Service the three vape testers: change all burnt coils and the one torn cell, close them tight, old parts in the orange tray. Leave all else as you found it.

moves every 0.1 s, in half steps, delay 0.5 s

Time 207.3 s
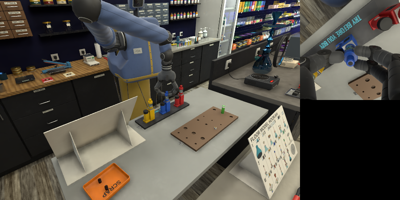C530 R523626495500600499599500483016t500478658i515517659m485517659e437495449

R503500504500436500500t500497500i500504500m500503500e501492504
R500498502500416502500m500503500
R500496502500406502500t500498500e501490504
R501498504500404500500t500500499i500502500m500502500
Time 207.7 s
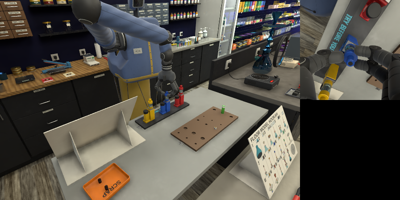C530 R523626495500600500592500462019t500476658i515517659m485519659e437496449

R501498504502402500500t500501500i500502501e497490505
R500498502502402500500i500502501
R502496502500404500500i500502501e499488504
R503498504500404500500m500501500
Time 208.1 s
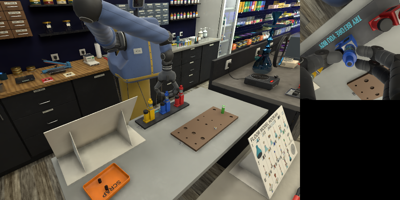C530 R524627495499600500598501519025t500474658i515521659m485522660e438493450

R503498504500404500500e501488506
R500498502500404500500
R500496502500404500500t500501500e499488506
R501498504500402500500
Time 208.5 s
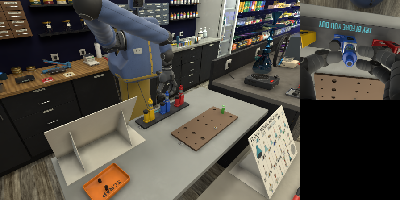C530 R523627495500600500561500579026t500474658i515523660m485523660e438491451

R501498504500404500500e501488506
R500498502500404500500
R502498502500404500500e501490504
R501498504502402500500
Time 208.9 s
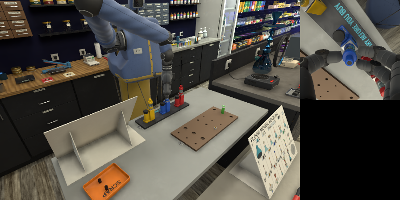C530 R524627495500600500493500600027t500474658i515524660m485524660e439488453

R501498504500402500500e501488506
R500498502500404500500
R503496504500402500500e501486508
R501498504500402500500
